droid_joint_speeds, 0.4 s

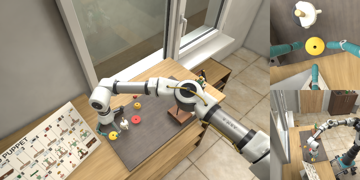R joints 97 10 -109 46 -75 80 84, 699 -19 65, 0 0 -100, -65 76 0, 57, tips 0 -35 199, 30 18 199, -30 18 200. Torso joints 313. Base. Camera 232 157 950, 51 -40 -76, -68 -73 -7

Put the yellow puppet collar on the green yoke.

[-0.10, -0.03, -0.02, -0.05, -0.03, -0.09, -0.02, 0.67, 0.000, 0.000, 0.000, 0.000, 0.000, 0.000, 0.000, 0.000, 0.000, 0.000, 0.000, 0.000, 0.000]
